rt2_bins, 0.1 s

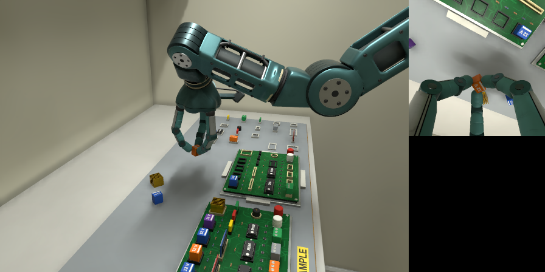R 588 -124 95, 7 -2 -100, 32 95 1, 15, tips 0 -16 151, 14 8 152, -14 8 152. Base. Camera 560 524 388, 1 -92 -38, -100 -1 0

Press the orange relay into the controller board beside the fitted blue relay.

0 110 132 125 128 132 155 254 128 128 128 128 128 128 128 128 128 128 128 128
